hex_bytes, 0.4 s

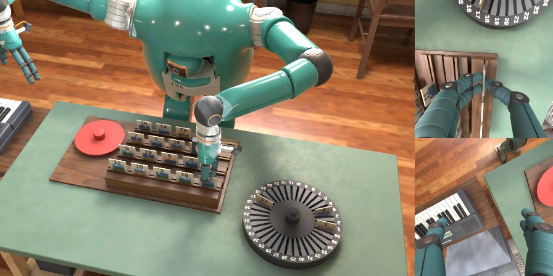R -587 846 1142, 0 100 0, 80 0 -60, 126, tips 0 -75 146, 12 74 147, -12 74 147. L 6 930 778, 0 100 0, -23 0 -97, 0, tips 0 9 146, 12 -8 147, -12 -8 148. Base. Camera 1039, 0 71 70, 100 0 0

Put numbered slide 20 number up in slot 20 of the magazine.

8008008008008008000008008008008008008008008008008948287187F77C97E5FFF80069C6F780090E74E800914748800800800
